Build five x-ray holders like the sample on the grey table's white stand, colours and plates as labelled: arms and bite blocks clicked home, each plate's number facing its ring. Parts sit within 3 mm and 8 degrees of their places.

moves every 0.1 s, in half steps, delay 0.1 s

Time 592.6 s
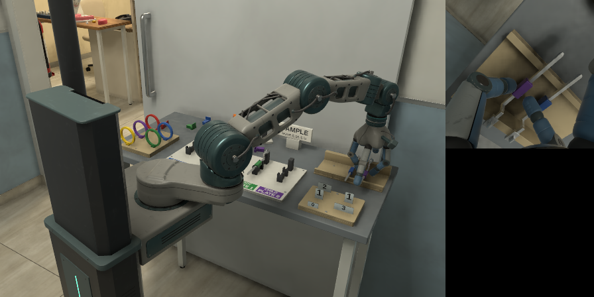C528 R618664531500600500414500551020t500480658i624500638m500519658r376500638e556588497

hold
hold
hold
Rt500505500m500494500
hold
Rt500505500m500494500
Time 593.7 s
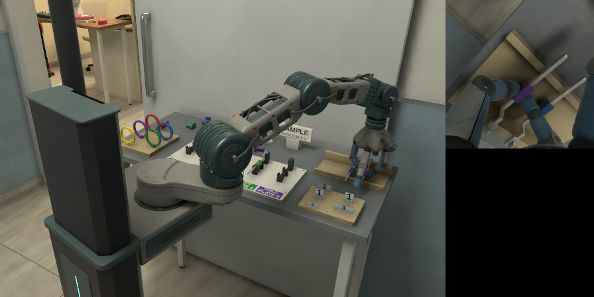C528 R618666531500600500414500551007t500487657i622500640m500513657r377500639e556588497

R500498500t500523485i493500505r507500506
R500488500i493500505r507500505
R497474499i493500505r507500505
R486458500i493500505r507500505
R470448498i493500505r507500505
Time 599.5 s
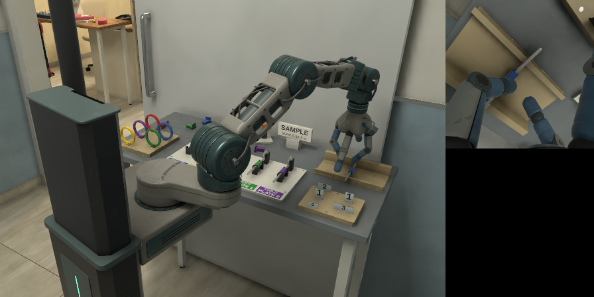C528 R605655536499600500414499551020t500481657i624500638m500520657r376500638e546577494

R517504503
hold
hold
hold
R502508499
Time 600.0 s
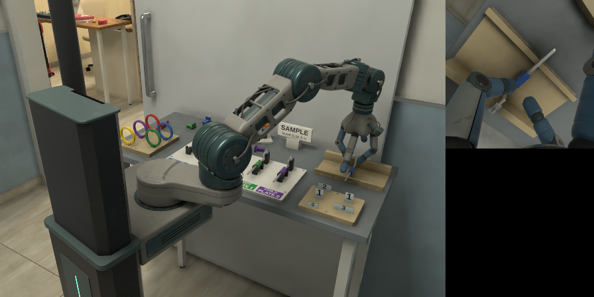C528 R609656536500600500414500551020t500481657i624500638m500520657r376500638e549580497

R501518502e502512499
R500534500e504518499
R500542500500498500500e506518501
R500538500e503512501
R500526500e503510501
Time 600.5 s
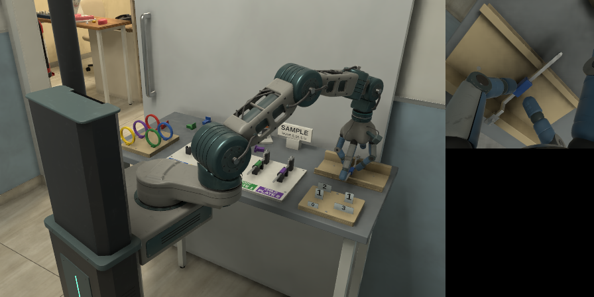C528 R609663536500600500414500550020t500481657i624500638m500520657r376500638e550583497

R500514500
hold
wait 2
Rt500504500m500496500
hold
Rt500504500
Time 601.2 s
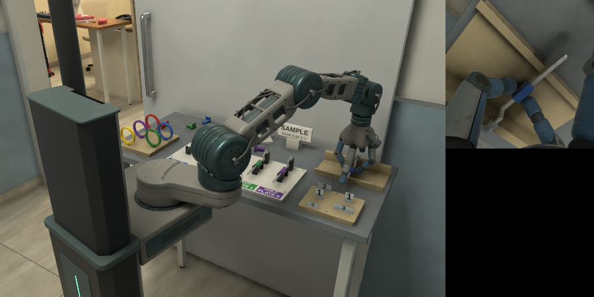C528 R609666536500600500414500550019t500481657i624500638m500519657r376500638e551584497

Rt500504500m500496500
Rt500504500m500496500
Rt500499500m500496500
Rt500508495i499500501m500487493r501500501
Rt500517489i496500504m500474483r504500504
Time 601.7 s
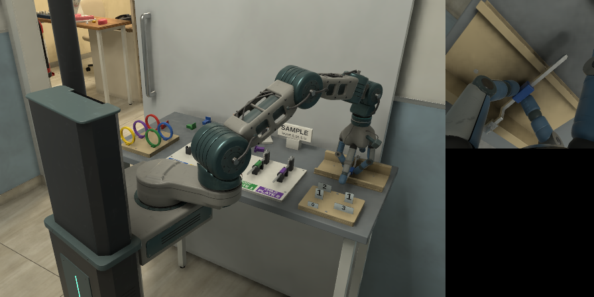C528 R609666536500600500414500550010t500486658i624500638m500515658r376500638e551584497

Rt500525484i493500506m500466474r507500506
Ri493500506r507500506
R500492500i493500506r507500506
R500482500i493500505r507500505
R492466503i493500505r507500505
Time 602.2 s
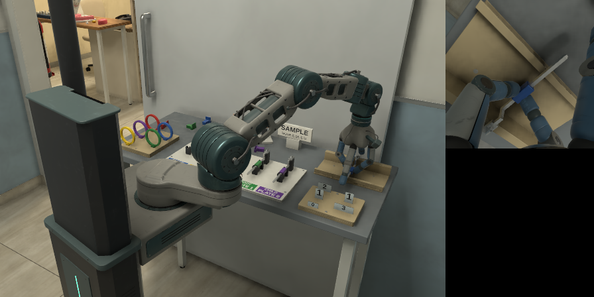C528 R609665536500600500414500550006t500487656i616500645m500513657r384500645e551584497

R482452505
R459446511i493500504r507500504
R433448516
R414454522i494500503r506500503
R403462524i494500503r506500503
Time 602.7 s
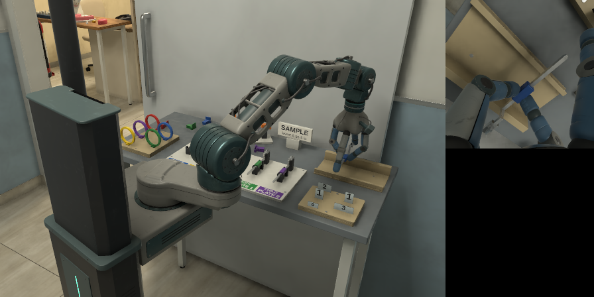C528 R601654538500600500414500550006t500487656i607500651m500513657r393500651e544576495

R400472526i494500503r507500503e439462485
R395478527t500522486i494500503r506500503e442472486
R394482528
R394482528
R395484527
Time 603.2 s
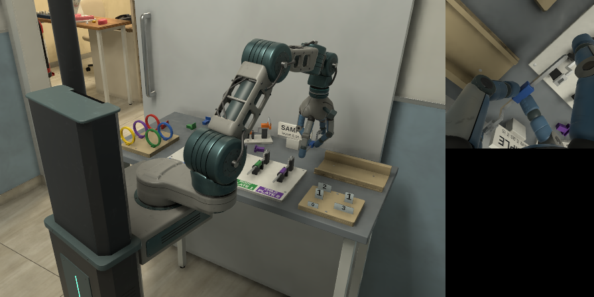C528 R573646545501600500414501550006t500487656i599500655m500512657r401500655e528565492

R395484527
R395484527
R394484528
R394484528
R395486527e464492500
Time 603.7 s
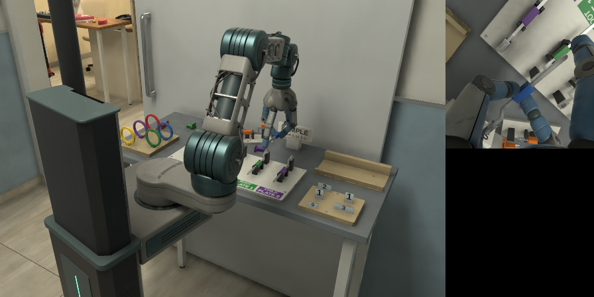C528 R545642553501600500414500551006t500487656i598500655m500512657r402500656e514558490

R395488527e465498502
R394488528
R394490528
R395496527
R395500527
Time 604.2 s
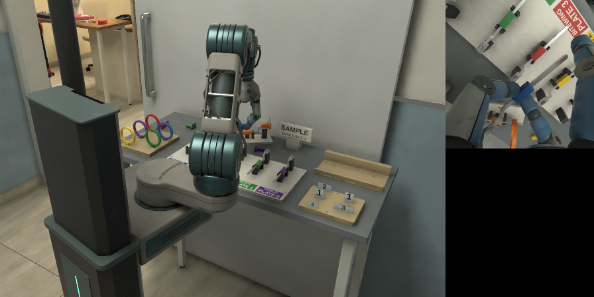C528 R517638560500600500414500551006t500487656i598500655m500512657r402500656e505556491

R395504527500500500500
R401512525
R410520524
R418526521e475514531
R429536519m500467474e478514532
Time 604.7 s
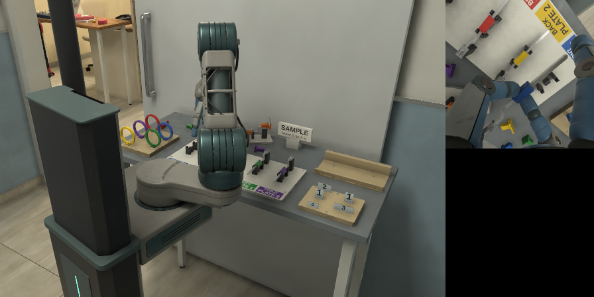C528 R490641567501600500414501551006t500487656i598500655m500512657r402500656e498557498

R442544515e482512531
R459552511
R476550507
R487540502
R496526501501500502500
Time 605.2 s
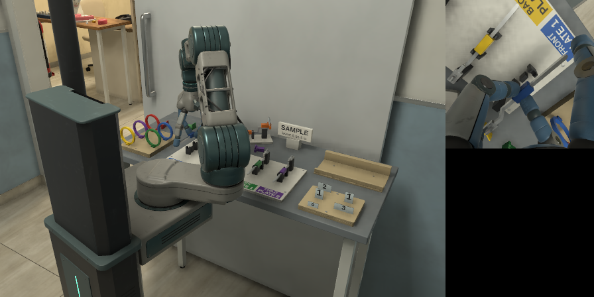C528 R476653571501600500414501551006t500487656i598500656m500512656r402500656e493561507

hold
hold
hold
hold
R500506500501500502500
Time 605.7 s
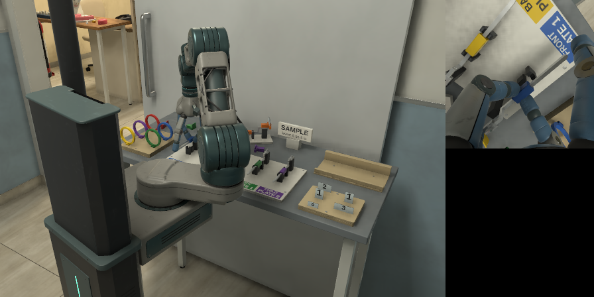C528 R475656571500600500414500551006t500487656i598500656m500512656r402500656e493562508

R500514500502500503500
R503522501503500505500
R503524501
R503524501
R500522500501498502500e502498511
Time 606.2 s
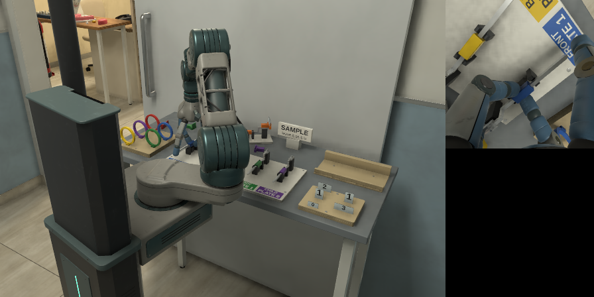C528 R476661571497600502414497551006t500487656i598500656m500512656r402500656e493563508

R500518500
R500520500500500500500
R500520500
hold
R498512501
R498504501
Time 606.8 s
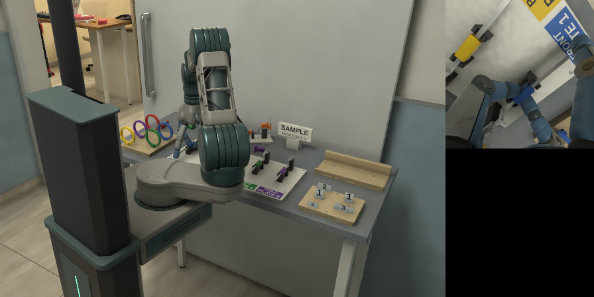C528 R476662571497600503414496550006t500488655i598500656m500513656r402500656e493562509

R498498501
R500494500
hold
R498494501
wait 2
R498496501t500512494m500482490
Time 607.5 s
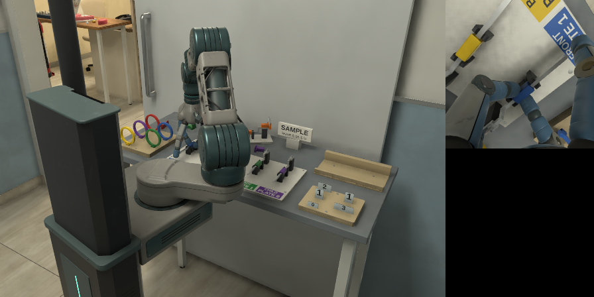C528 R476662571497600502414497550007t500487656i598500656m500513656r402500656e493562509

R498498501t500501500m500501500
Rt500498500m500502500
Rt500498499m500503499
R500492500m500501499
R501478502t500500499
R504462509499504498500
R507452522499508498500i502500499m500501500r498500499
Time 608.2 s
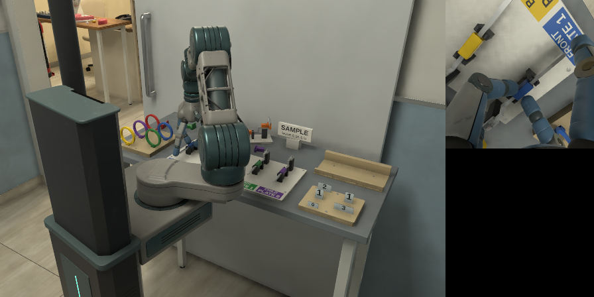C528 R476659571497600502414496550012t500484656i598500656m500516656r402500656e494561508

R513456542498514497500t500498501i513500493m500502501r487500493
R518468553495518496500t500497501i518500489m500503501r482500489
R514482546496514498500i517500489r483500489
R508490530499510498500t500498501i514500490m500502501r486500490
R504494514i510500492r490500493
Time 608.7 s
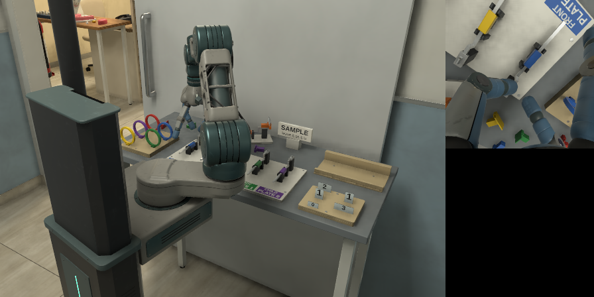C528 R479650581499600500420500560017t500482656i613500647m500518656r387500647e495562515

Ri507500494m500501501r493500494
hold
Rr498500498
Rt500499500m500501500
Rt500489504i497500503m500511504r503500503
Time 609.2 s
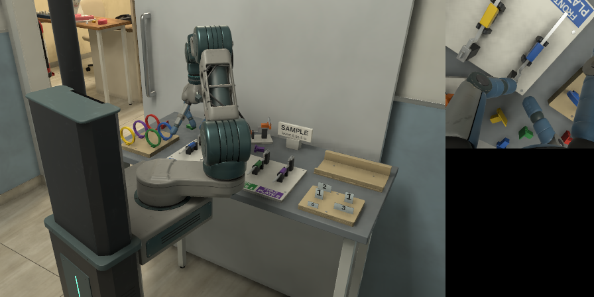C528 R479649583500600500421500562020t500481657i623500639m500519658r377500639e495562516

Rt500465507i487500510m500535507r513500510
Rt500450505i477500516m500558504r523500516
Rt500442498i474500516m500562497r526500516
Rt500457493m500545493r520500510
Ri489500505r511500505
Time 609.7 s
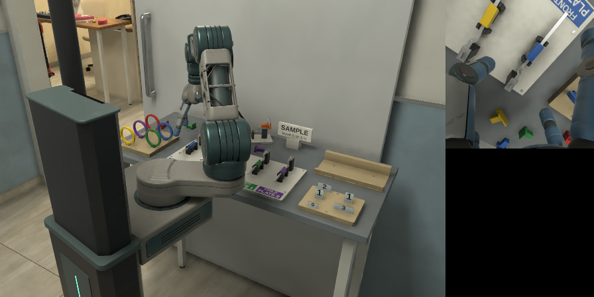C528 R479649583500600500421500562119t500431664i605500653m500569664r395500653e495562516

hold
hold
R503500512500504500500t500505500i493500500m500495499r507500500
R510500529500510500500t500512500i488500500m500489500r512500500
R519500557500520500500t500512500i489500500m500489500r512500500
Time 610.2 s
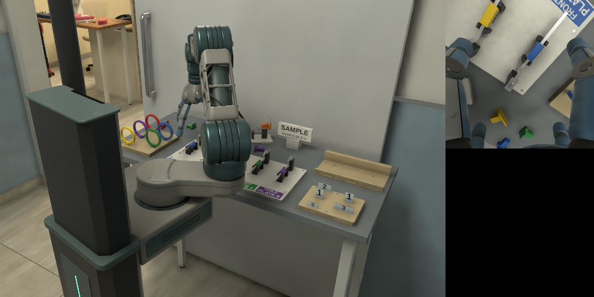C528 R480649584500600500422500563160t500408657i592500658m500592658r408500658e495562517

R526498581500528500500t500511500i489500500m500489500r511500500e506538566
R530502595500532500500t500511500i489500500m500489500r511500500
R532506599500532500500t500511500i489500500m500489500r511500500
R530518591502530499500t500511500i490500500m500489500r511500500
R524530575502526499500t500511500i490500500m500490500r511500500
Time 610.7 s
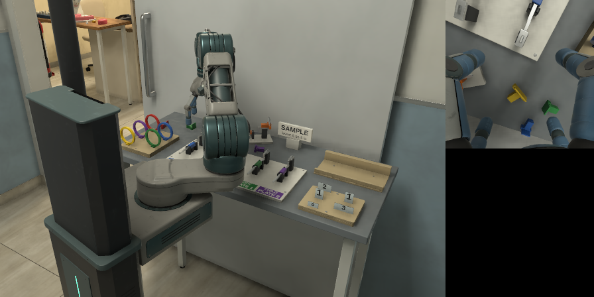C528 R487649605500600499440500580128t500427658i575500658m500574658r426500658e497572535

R514534546502516499500t500511500i490500500m500489500r511500500
R507530522t500511500i490500500m500489500r511500500
R502518506t500512500i489500500m500489500r511500500
Rt500512500i489500500m500489500r511500500
Rt500512500i489500500m500488500r512500500
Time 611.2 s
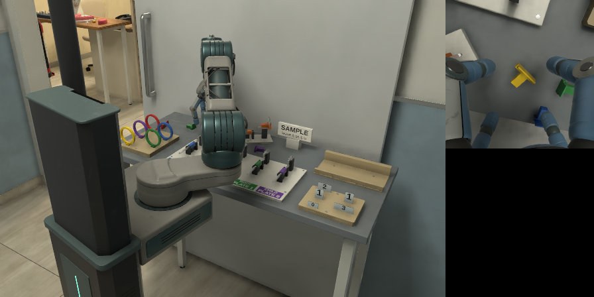C528 R490656616500600499450501587095t500444658i560500658m500559658r441500658e497578546

Rt500512500i488500500m500488500r512500500
R500498500500502500500t500513500i487500500m500487500r512500500
Rt500512499i487500499m500487499r513500499
R500500500t500506499i486500499m500487499r513500499
Rt500504500i494500500m500494500r506500500
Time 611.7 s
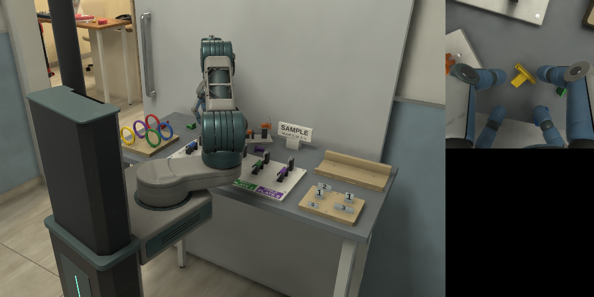C528 R490656616500600500451500587058t500464658i543500658m500541658r458500658e497578546

Ri495500500m500495500r505500500
Rt500501500i498500499m500498499
Rt500507497i488500496m500489496r511500496
Rt500502499i497500499m500497499r503500499
Rt500505499i492500498m500492498r507500498
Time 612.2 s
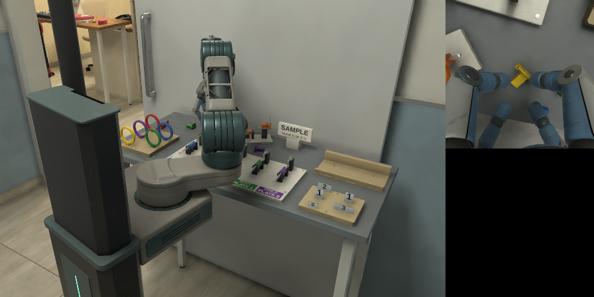C528 R490657616500600500451500587040t500471656i530500656m500529656r471500656e497578546

Rt500497502i503500502m500504502r496500502
hold
hold
R499510498t500498500
R499522498
R499538498
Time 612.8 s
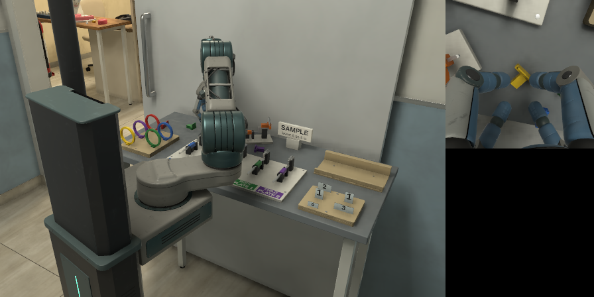C528 R490658616500600500451500587044t500468657i532500657m500532657r468500657e497578546

R499548498
R501544497
R502530499
hold
R500504500
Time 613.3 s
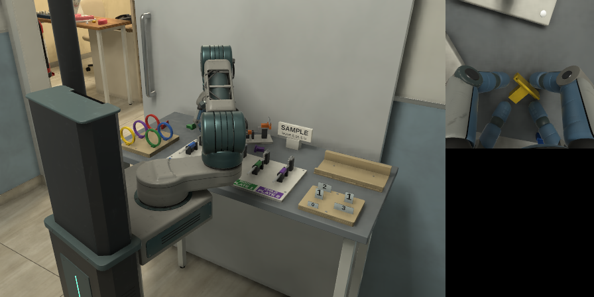C528 R490668616500600500451500587045t500468657i532500657m500532657r468500657e497582547

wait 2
Rt500508500i496500501m500496501r504500501
hold
Ri496500501m500495500r504500501
Ri495500500m500494499r504500500
Ri494500500r504500501
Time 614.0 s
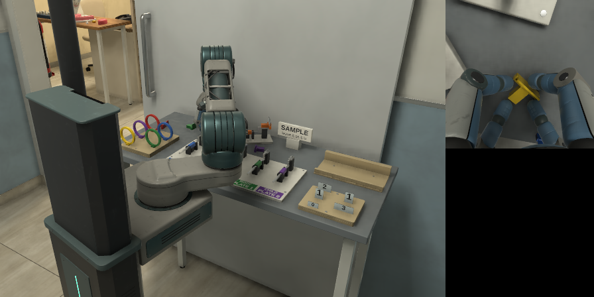C528 R490668616500600500451500587034t500475657i528500658m500528658r471500658e497582547

Rr504500500
Ri495500500r505500500
Ri493500499m500499500r506500499
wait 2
R500490500
R502474499500502500500e502494492
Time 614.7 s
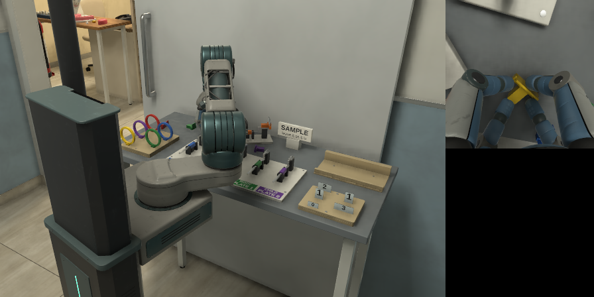C528 R490668616500600500451500587030t500476657i524500660m500524657r474500660e497582547

R502446496500508500500e503484486
R503424493500514500500e503470479
R504416485500528500500e504462473
R506422477500542500500e506466469
R509436467500556500500e507468464
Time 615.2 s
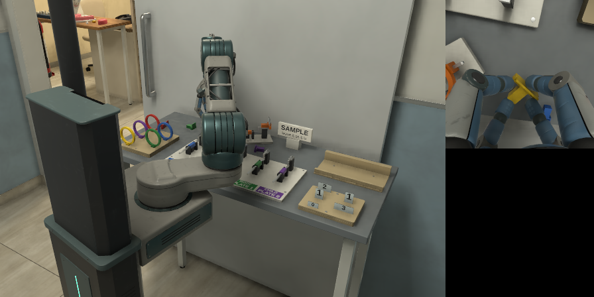C528 R491653614500600500462500592030t500476657i524500660m500524657r474500660e498576543

R510454462498564501500e510472464
R510472462498568501500e510480464
R512480463500570500500
R512490461500570500500
R511498459498568501500
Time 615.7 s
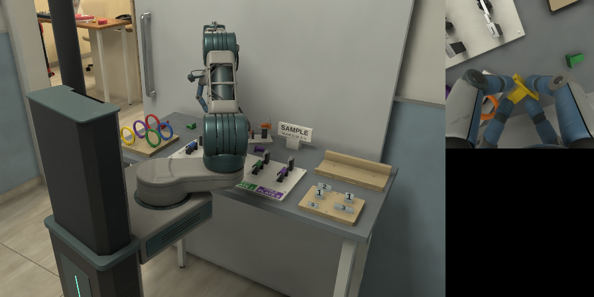C528 R493641605500600501520499598030t500476657i524500660m500524657r474500660e500569533

R512504461498568501500
R512506461500570500500
R510508462500570500500
R510508462500568500500
R512510461498568501500e507494467
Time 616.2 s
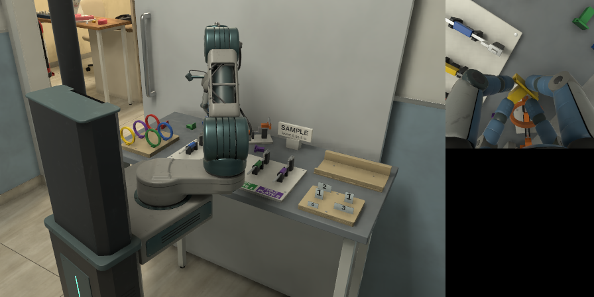C528 R496642594500600500575499566030t500476657i524500660m500524657r474500660e501564523

R511510459498570501500e505496465
R512510461500570500500e503494462
R512510461500570500500
R512512461500568500500
R510512462500568500500
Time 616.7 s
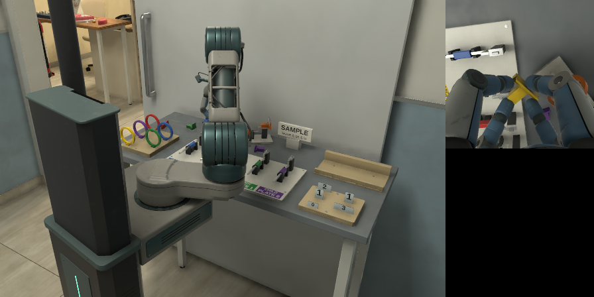C528 R500645583500600500600500507030t500476657i524500660m500524657r474500660e502562513

R510508464500564500500
R509508467500556500500
R508506476500542500500
R504504485498526501500
R503502493498512501500
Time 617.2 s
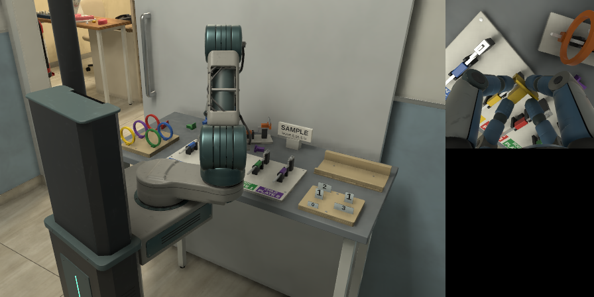C528 R502648574500600500589500455030t500476657i524500660m500524657r474500660e502560506

R502502499500504500500
R500500500
hold
hold
R500504500
R501512502501500502500
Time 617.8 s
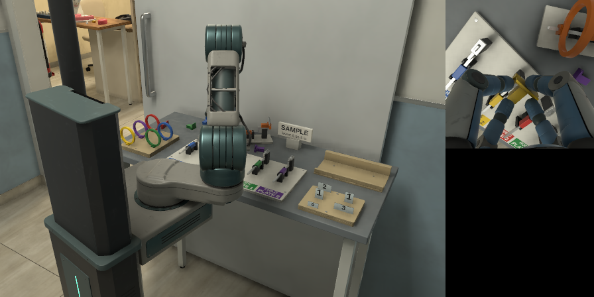C528 R502648574500600500587500450030t500476657i524500660m500524657r474500660e503559505

R501518502
R503520501501500502500
R502518499
R500514500
hold
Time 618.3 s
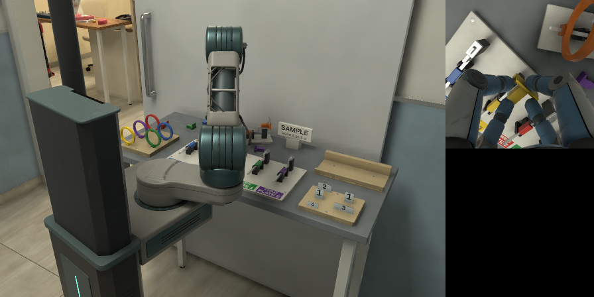C528 R503652574499600501587501450030t500476657i524500660m500524657r474500660e503561506

R500502500
hold
hold
R498502501487500506500t500504500m500495500
R498504501478500510500
R501506502481500508500t500505500m500495500r505500498
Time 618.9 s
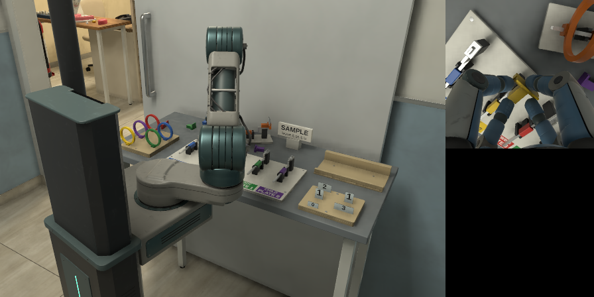C528 R503653574497600498586501450028t500476657i525500660m500523657r475500660e504562508

Rt500505500m500495500
Rt500505500m500495500
Rt500505500m500495500
Rt500505500m500495500
Rt500501499i492500497m500498499r507500497
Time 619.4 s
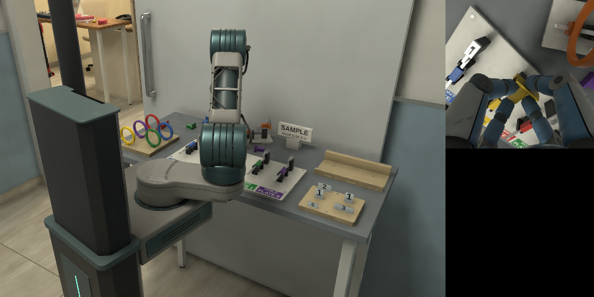C528 R503653574494599490586500450014t500484658i525500660m500517658r475500660e506563513

R499508498t500507496i482500492m500488494r517500493e499510498
R499516498t500513492i472500486m500479487r527500487
R498518497t500517490i467500481m500473483r533500482
R498522497i467500481
R498522497502500499500i468500482m500475484r532500482
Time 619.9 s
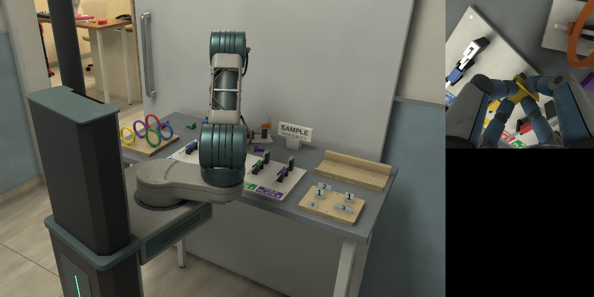C528 R503654574494599490586500450010t500486656i523500659m500515657r476500659e506565513

R498518497503500498500
R498512497
R498506497497500499500
R498500497496500501500
R499494498497500502500
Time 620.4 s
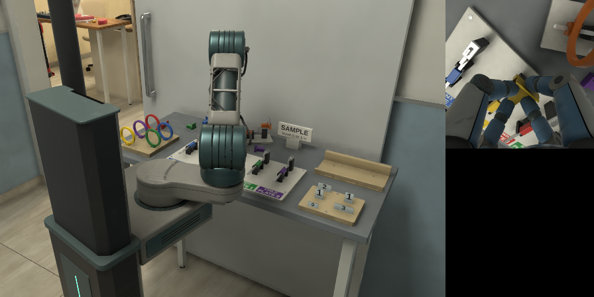C528 R503654574495600492586500449010t500486656i523500659m500515657r476500659e505564512

hold
hold
Rt500512493i475500487m500480488r525500487
R498498497t500504498i491500497m500493497r509500497
Rt500499500i501500500m500501500r499500500
Rt500497500i503500500m500503500r497500500
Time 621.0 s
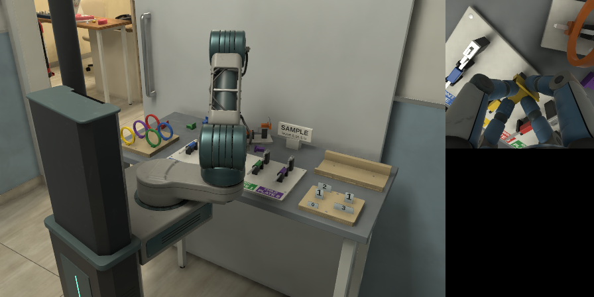C528 R503654574495599491586500449011t500485656i525500659m500515657r476500659e505564512

R499486498t500495499i504500499m500505499r495500499
R498472501498498501500t500484500i511500498m500517499r488500498
R490458514500488500500i510500498m500515500r493500499
R481456532502474499500t500490501i505500499m500511500r497500499
R465470555502456499500t500497501i499500500
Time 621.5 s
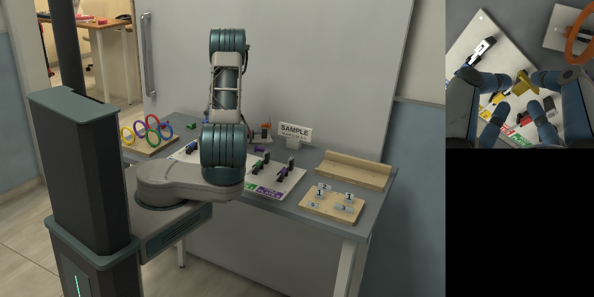C528 R501647576495599491589500455042t500470657i535500658m500530657r466500658e505563512

R452488576503440498500i496500500
R445506587504432499500
R442518589504428499500
R440524591507426500500
R440528591507424500500e459544576
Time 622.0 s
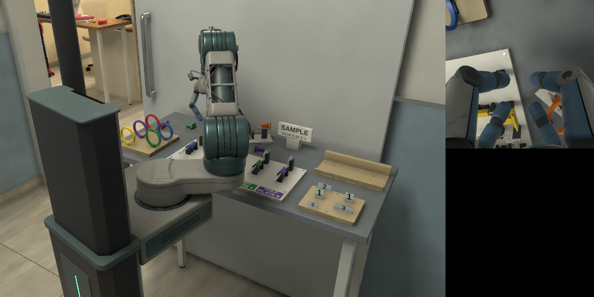C528 R488646597500600493599500512045t500468658i532500658m500532657r467500658e499568529

R443530591508426502500e463550573
R443532591507426503500
R445530587507430503500
R450526579507436503500
R465518559504452502500
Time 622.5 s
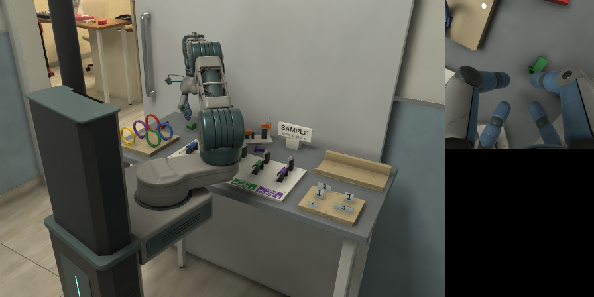C528 R473654621501600498570501572045t500468658i532500658m500532657r467500658e489580550

R480512538504470502500
R490506517503486501500
R496502505
hold
hold
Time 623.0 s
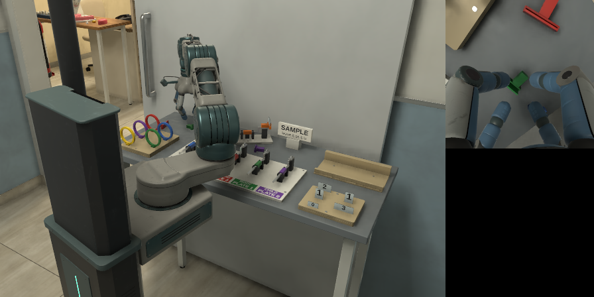C528 R468656628500600500554500584045t500468658i532500658m500532657r467500658e484584558

R502510499
R502522499501498502500
R502538499500496500500
R502548499
R499544498500498500500
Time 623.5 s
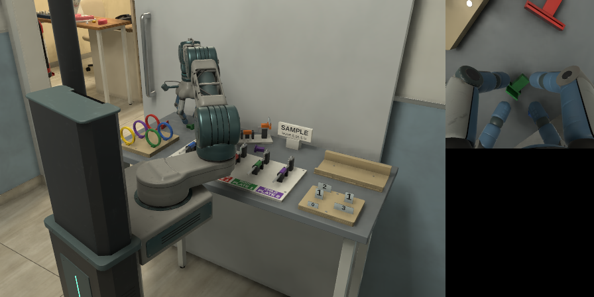C528 R469662628500600500553500585045t500468658i532500658m500532657r467500658e485586558

R500530500
R502514499
Re502506499
hold
hold
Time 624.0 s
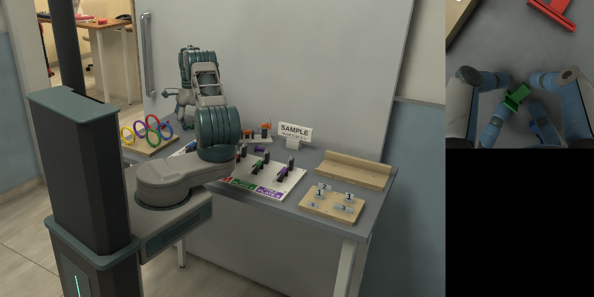C528 R469668628500600500552500585045t500468658i532500658m500532657r467500658e485588559

R500500500t500508500i496500501m500496501r504500501
hold
Rt500506500i496500501m500496501r504500501
Ri495500500m500494500r505500500
Ri496500501r505500501
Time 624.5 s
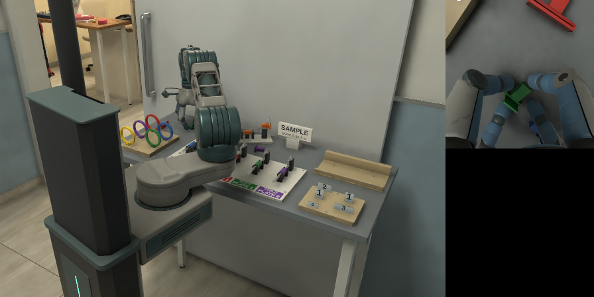C528 R469668628500600500553500585034t500476658i528500659m500528658r471500659e485589559

Ri496500500r505500500
Ri495500500r506500499
Ri493500499r508500498
Ri494500499
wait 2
R502490499
